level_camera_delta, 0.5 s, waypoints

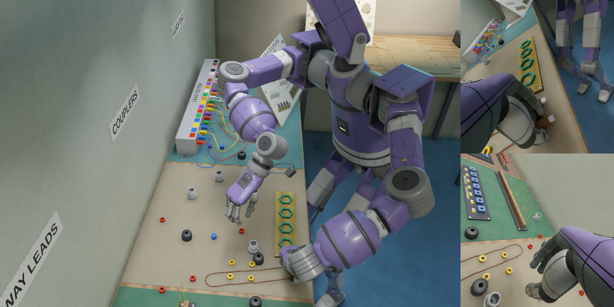R 31 820 783, -2 100 0, -79 -2 -61, 23, tips 15 28 124, 23 66 126, 7 66 125, -10 40 66. L 175 949 678, 0 100 0, 11 0 -99, 23, tips 15 -28 125, 24 -65 126, 6 -66 126, -10 -40 66. Base. Camera 966, 0 60 80, 100 1 0

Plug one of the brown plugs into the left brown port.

R500500500500500500501t500500500i500500500m500499500r500501500 L500500500500500500477t500490500i500510500m500510500r500500499 B500500500
